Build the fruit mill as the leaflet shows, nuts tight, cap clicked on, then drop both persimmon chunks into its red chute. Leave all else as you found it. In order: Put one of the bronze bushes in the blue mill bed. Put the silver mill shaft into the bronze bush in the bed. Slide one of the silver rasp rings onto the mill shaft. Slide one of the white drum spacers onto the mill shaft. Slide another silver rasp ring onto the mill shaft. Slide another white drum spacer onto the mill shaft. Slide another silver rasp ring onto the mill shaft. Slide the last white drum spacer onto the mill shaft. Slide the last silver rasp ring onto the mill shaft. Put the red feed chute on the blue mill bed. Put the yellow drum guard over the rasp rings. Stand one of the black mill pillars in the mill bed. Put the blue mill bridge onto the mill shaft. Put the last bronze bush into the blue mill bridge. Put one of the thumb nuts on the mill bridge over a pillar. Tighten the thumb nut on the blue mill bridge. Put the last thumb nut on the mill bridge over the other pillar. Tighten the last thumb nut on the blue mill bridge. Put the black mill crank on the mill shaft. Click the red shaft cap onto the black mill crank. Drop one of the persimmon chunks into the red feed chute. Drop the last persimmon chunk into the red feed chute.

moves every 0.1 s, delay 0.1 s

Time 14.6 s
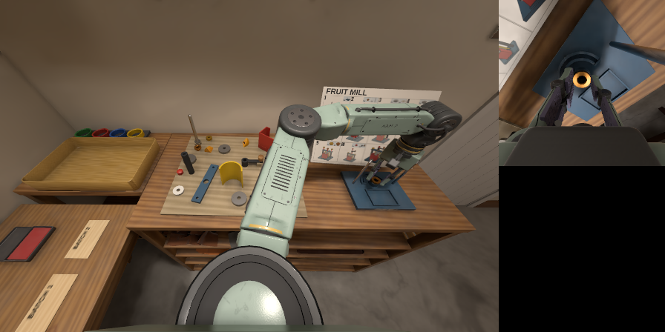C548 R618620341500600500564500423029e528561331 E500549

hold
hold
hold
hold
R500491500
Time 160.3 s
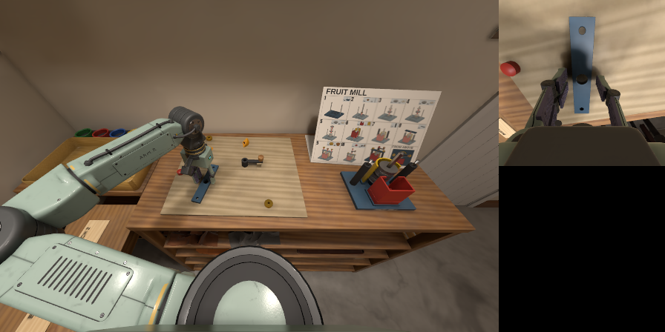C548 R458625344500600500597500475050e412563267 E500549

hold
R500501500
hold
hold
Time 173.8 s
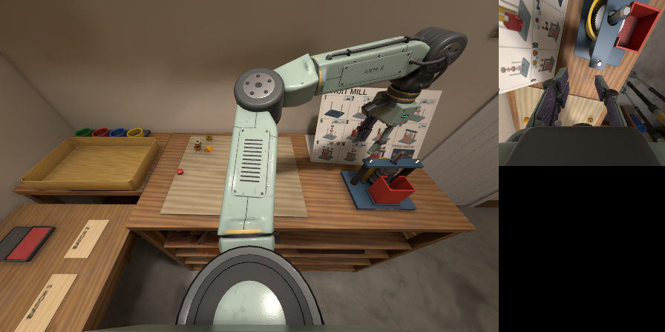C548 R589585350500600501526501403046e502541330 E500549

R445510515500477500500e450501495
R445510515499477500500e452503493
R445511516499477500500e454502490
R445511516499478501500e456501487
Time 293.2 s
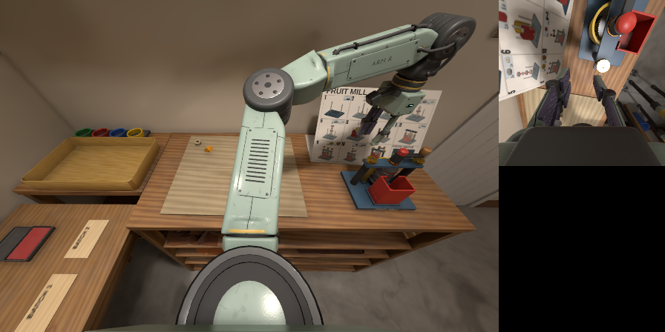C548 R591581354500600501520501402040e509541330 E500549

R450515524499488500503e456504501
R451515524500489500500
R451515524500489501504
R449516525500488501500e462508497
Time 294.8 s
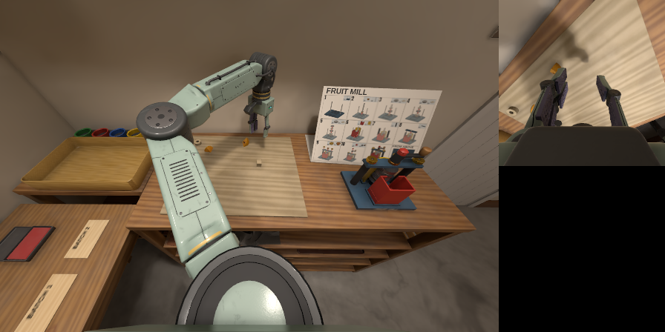C548 R508607395500600499578500437051e455555323 E500549

R460519519500494500500e493509498
R476519512
R492517505501499501500
R500510500
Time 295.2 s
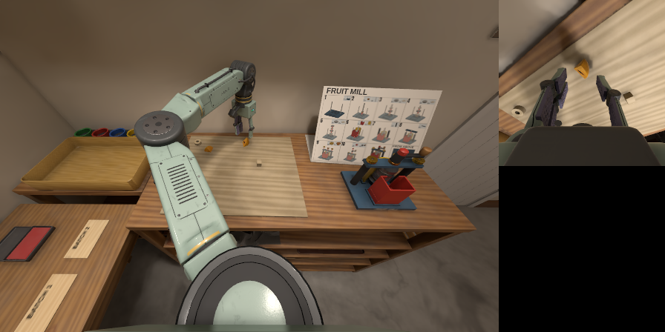C548 R494615402501600499582499443051e452559322 E500549

hold
R501500500500500500500
hold
hold
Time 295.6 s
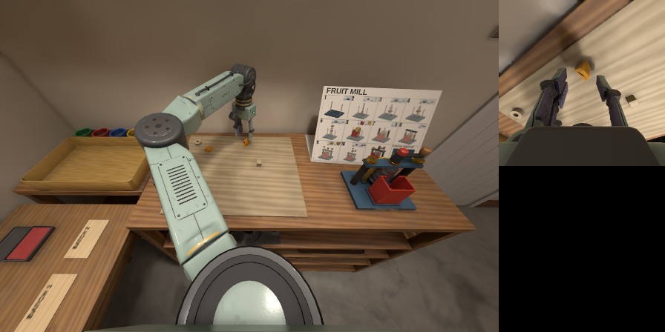C548 R494616402500600500582500443051e452560322 E500549

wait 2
R500500500500502500500
R500501500500504500496
R500502500500507500500
R500503500500508500496
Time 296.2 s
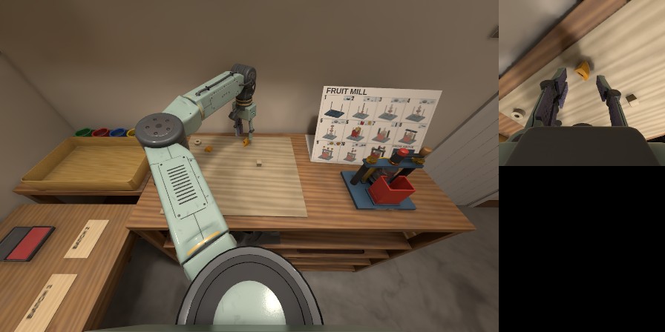C548 R495617402500600500581500441051e452560322 E500549

R500506500500507500500
R500510500500505500500
R500515500500503500500
R500518500e499506501
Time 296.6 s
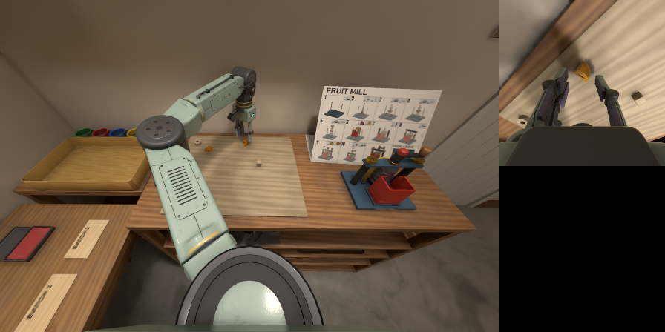C548 R495619402500600500575500433047e451562322 E500549

R500517500
R500512500500500500481
R500506500
R500503500
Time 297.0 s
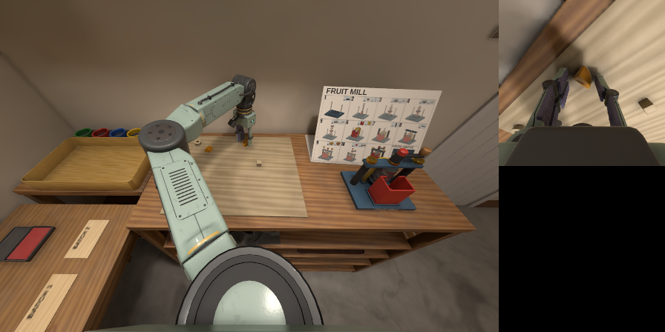C548 R495626402500600500574500433045e451565323 E500549

hold
hold
hold
R500500500500500500496
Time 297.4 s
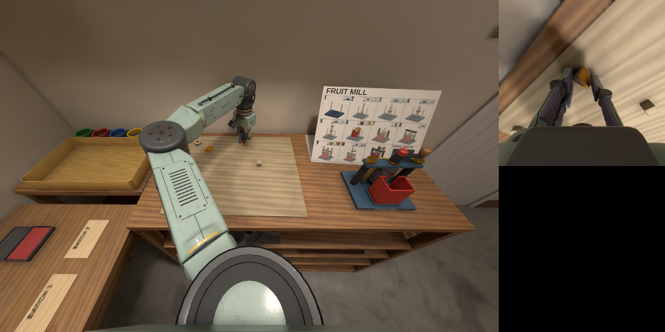C548 R495626402500600500574500433031e451565323 E500549

hold
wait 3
R504493497
R510485494
R522478487500498500500
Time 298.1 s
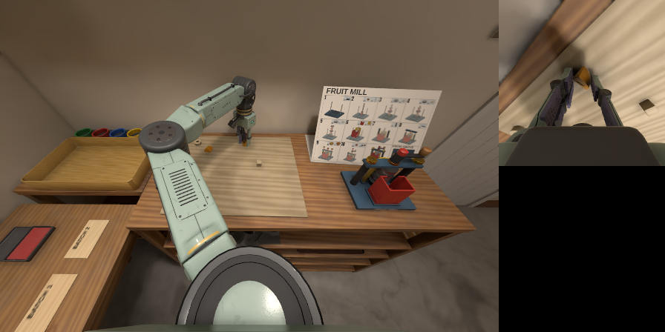C548 R495626401500600500574500433030e451565322 E500549

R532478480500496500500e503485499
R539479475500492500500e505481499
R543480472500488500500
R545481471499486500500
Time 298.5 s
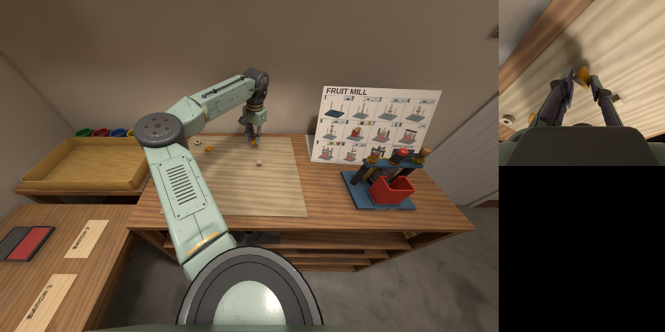C548 R507617394500600501578501437030e452559322 E500549

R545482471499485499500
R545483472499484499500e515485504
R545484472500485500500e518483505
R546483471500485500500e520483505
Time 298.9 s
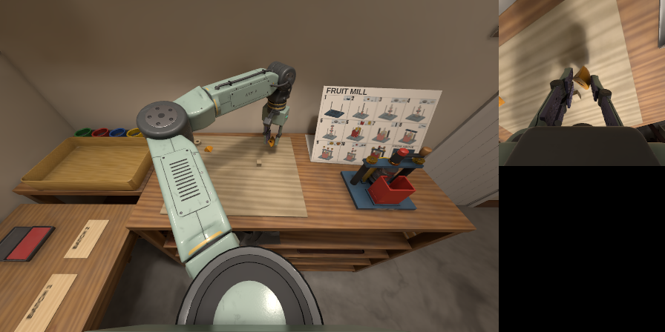C548 R525609382500600500589500455028e457553323 E500549

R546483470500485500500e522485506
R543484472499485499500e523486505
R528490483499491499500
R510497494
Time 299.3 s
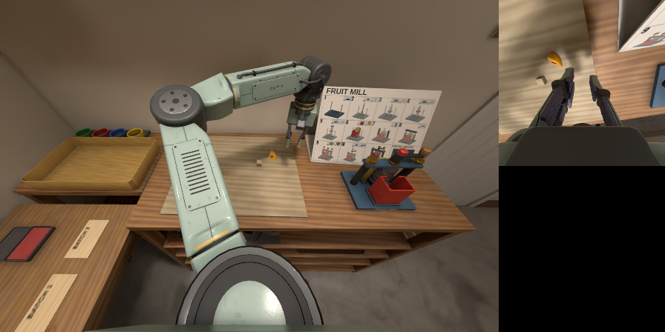C548 R544602370500600501597501476027e466546325 E500549

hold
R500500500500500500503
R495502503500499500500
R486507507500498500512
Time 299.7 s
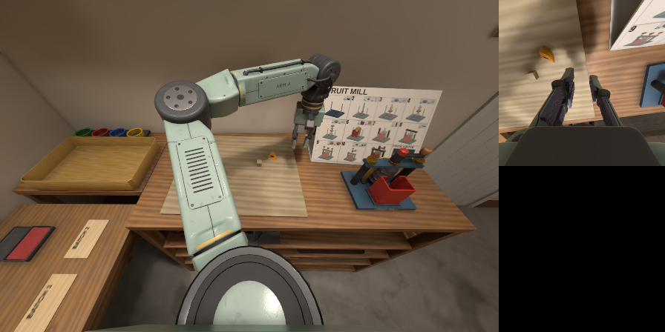C548 R547601368500600500598500478027e467545326 E500549

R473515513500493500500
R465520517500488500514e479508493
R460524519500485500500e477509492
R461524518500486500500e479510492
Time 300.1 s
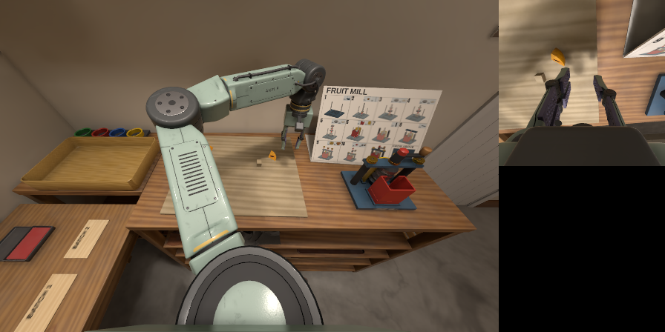C548 R537606373500600500599500488043e461548324 E500549

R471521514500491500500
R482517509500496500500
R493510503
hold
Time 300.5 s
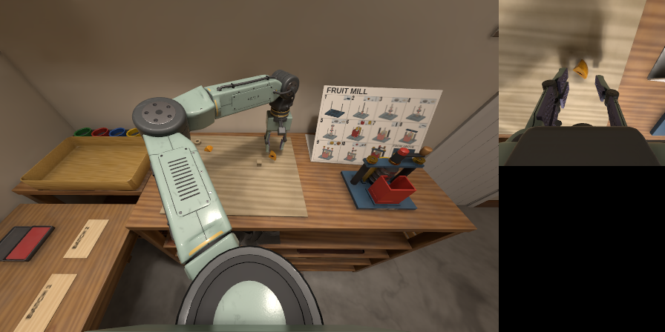C548 R525615379500600500600500502047e455552322 E500549

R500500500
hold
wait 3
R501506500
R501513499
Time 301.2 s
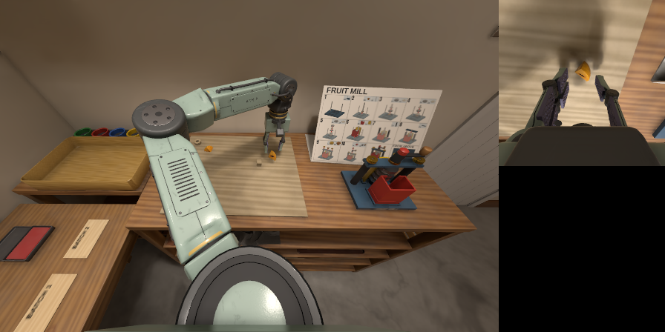C548 R525616379500600500600500502047e454553322 E500549

R501518499500501500500
R500519499
R500516499500501499500e498507501
R500512499500501499481e498503500
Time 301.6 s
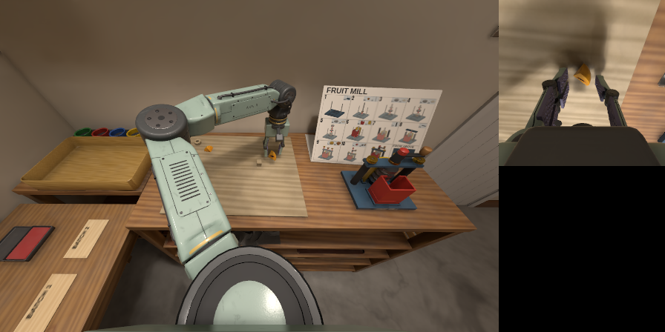C548 R525622379500600500600500501047e454556323 E500549

R500506500
R500503500
hold
hold
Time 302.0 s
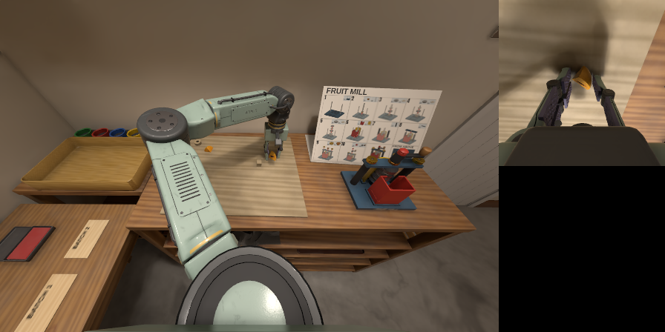C548 R525626378501600500600499500033e454557323 E500549

hold
hold
R501491500500500500497
R504479498
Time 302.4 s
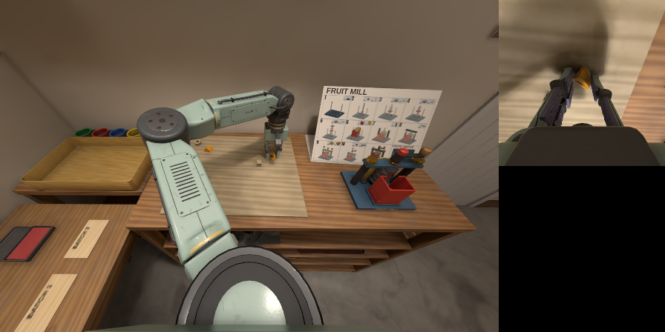C548 R525626378501600500600499500030e454557323 E500549

R512467493
R521461488e512478500
R530463482500497501500
R537466478500494501500
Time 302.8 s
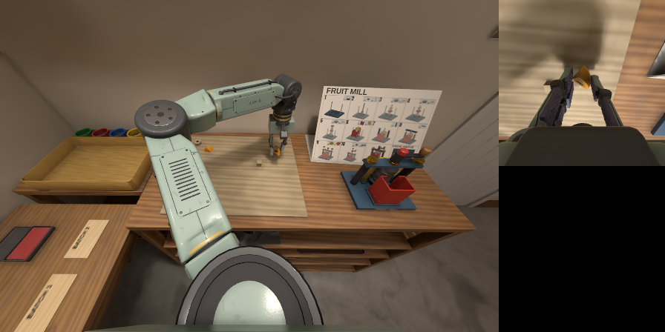C548 R529614376501600500600499500030e456552322 E500549

R542471475500493500500e523489508
R543476474499492500500e524497510
R546479473499491500500
R546482473500490500500
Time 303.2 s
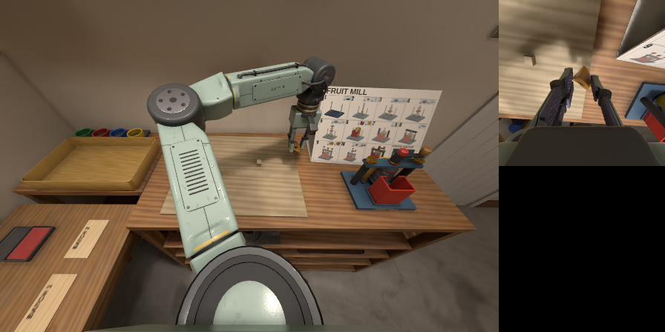C548 R546601366500600500600500510030e465546325 E500549

R547482472500491500500e533494509
R547483472500491499500e535500510
R546484474500491499500
R547483472500490500500
